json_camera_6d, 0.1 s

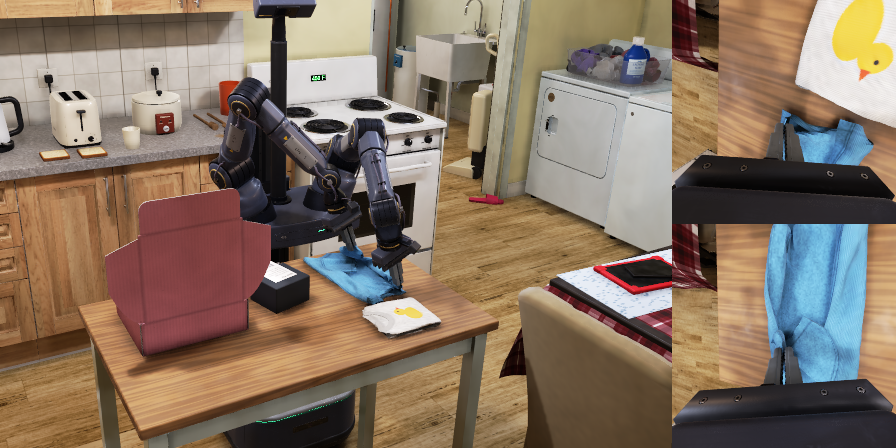R 46 64 2120, 30 88 37, -74 46 -48, 3. L 171 153 1984, 20 81 55, -75 49 -45, 3. Base. Camera 943, 3 -92 -38
{"right": {"position": [0.046, 0.064, 2.120], "rotation": [0.595, 0.132, -0.793, -0.744, 0.463, -0.481], "gripper": 0.003}, "left": {"position": [0.171, 0.153, 1.984], "rotation": [0.629, 0.324, -0.706, -0.751, 0.485, -0.447], "gripper": 0.003}, "base": [0.000, 0.000, 0.000]}

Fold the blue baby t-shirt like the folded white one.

{"right": {"position": [0.033, 0.072, 2.112], "rotation": [0.593, 0.134, -0.794, -0.742, 0.474, -0.474], "gripper": 0.001}, "left": {"position": [0.165, 0.158, 1.981], "rotation": [0.630, 0.323, -0.707, -0.734, 0.545, -0.406], "gripper": 0.000}, "base": [0.000, 0.000, 0.000]}
